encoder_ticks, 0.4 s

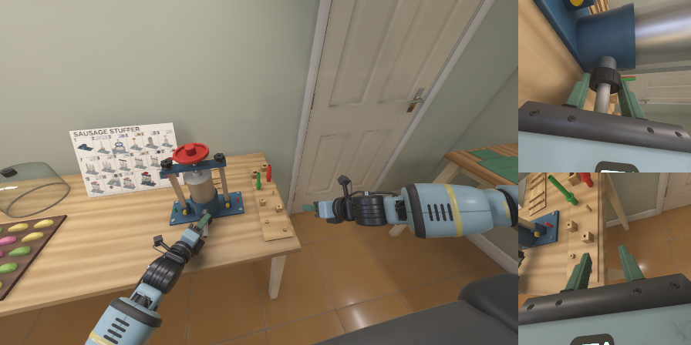R joints 114 66 -123 118 24 -30 91, 525 -283 873, 67 28 -69, 14 -96 -26, 44. L joints 33 19 -32 95 7 -17 82, 583 101 816, 87 -45 -22, -1 -45 89, 45. Torso joints 442. Base. Head -12 40. Camera 176 -18 1365, 75 -16 -64, -21 -98 0
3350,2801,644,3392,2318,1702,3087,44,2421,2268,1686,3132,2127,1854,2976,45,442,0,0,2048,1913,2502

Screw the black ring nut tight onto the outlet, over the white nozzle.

3351,2801,644,3392,2319,1702,3087,44,2464,2269,1633,3186,1997,1630,2887,37,442,0,0,2048,1911,2502
